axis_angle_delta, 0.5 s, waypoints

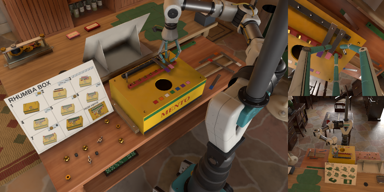R 528 -195 943, -1 0 -100, -6 -100 0, 31, tips 0 -23 199, 20 11 199, -17 11 198. Base. Camera -116 549 1759, 49 -44 -76, -66 -75 0

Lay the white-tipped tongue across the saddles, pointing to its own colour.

position: -2.6 -9.2 1.1; rotation: -0.01 0.30 -0.95 0.5; gripper: 3.4; thumb: 0.0 0.0 0.0; index: 0.2 -0.2 0.0; middle: -0.4 0.1 0.2
base: 0.0 0.0 0.0
